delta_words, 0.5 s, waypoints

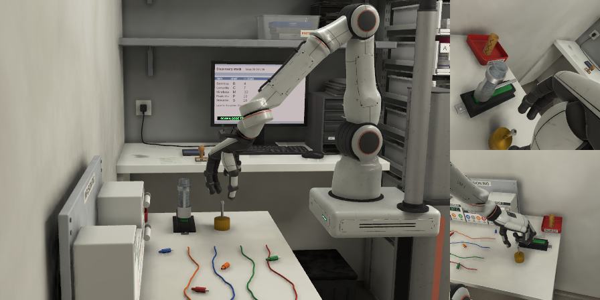R 0 455 1757, 1 100 1, -58 0 82, 61, tips 21 25 177, 34 108 178, 9 108 178, -14 57 94, -30 56 84. Camera 1460, 0 18 98, 100 -1 0

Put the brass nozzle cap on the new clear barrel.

R down 60 tipnear 1 ccw 3 close 15t500506500i500496500m500496500r500500500l500499500
